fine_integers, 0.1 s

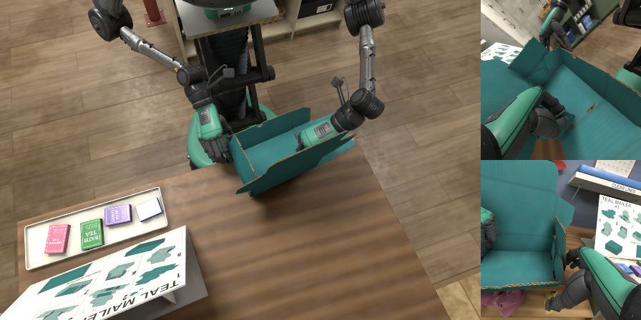R 370 -114 858, 37 36 -86, 91 -32 26, 84, tips 15 -2 125, 17 96 126, 4 97 126, -13 94 122, -28 97 106. L 447 99 844, 8 -2 -100, 1 100 -2, 0, tips 19 -40 123, 22 -53 126, 5 -48 123, -11 -43 119, -23 -48 109. Base. Camera 700 -198 1598, -35 12 -93, 32 95 1
37039,-11448,85768,-23580,-17986,-8197,8353,1460,-210,12502,1731,9607,12550,396,9680,12580,-1272,9431,12235,-2765,9676,10617,44748,9892,84400,159,30646,-270,0,1891,-4005,12271,2159,-5310,12609,469,-4809,12282,-1141,-4346,11935,-2340,-4799,10878,0,0,0

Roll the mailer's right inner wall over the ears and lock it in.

37247,-11229,85842,-23426,-18239,-8216,9152,1465,-496,12456,2052,10346,12405,407,9954,12508,-1270,9919,12183,-2757,9930,10543,44622,9828,83414,227,30895,-169,18,1946,-6990,10681,1879,-3183,11595,487,-4333,12006,-1114,-4392,11963,-2728,-4904,10933,-2,-1,1
